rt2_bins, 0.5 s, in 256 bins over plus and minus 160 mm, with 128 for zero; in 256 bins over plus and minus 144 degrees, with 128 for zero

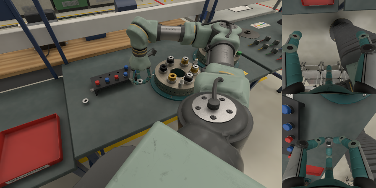R 366 -448 132, 0 0 -100, -79 62 -1, 25, tips 0 -20 145, 17 11 146, -17 10 145. L 355 126 364, 0 0 -100, 0 -100 0, 142, tips 0 82 147, 71 -41 147, -71 -41 147. Base. Head -53 49. Camera 72 -65 583, 39 -53 -75, -80 -60 0

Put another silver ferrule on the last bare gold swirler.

0 79 52 139 128 128 123 237 128 128 128 128 128 128 128 128 128 128 128 128 128 128 128 0 128 128 128 128 128 128 128 128 128 128 128 128 128 128
